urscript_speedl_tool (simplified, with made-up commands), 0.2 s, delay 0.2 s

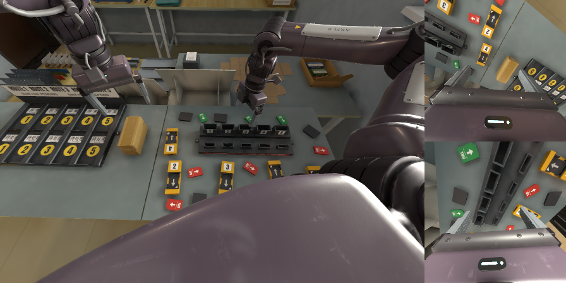R 131 478 422, -10 99 -7, 42 -2 -91, 110. L -249 318 316, 0 100 0, -92 0 -38, 110. Base. Head -23 59. Camera 1524, 0 86 51, 100 0 0

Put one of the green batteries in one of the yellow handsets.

right: speedl(in_tool([0.034, -0.009, -0.020, 0.01, 0.16, -0.14]), a=5)
right: rq_move(0)
left: speedl(in_tool([0.000, 0.000, 0.000, 0.00, 0.00, 0.00]), a=5)
left: rq_move(0)
set_base([0.000, 0.000, 0.00])
set_head([0.00, 0.00])
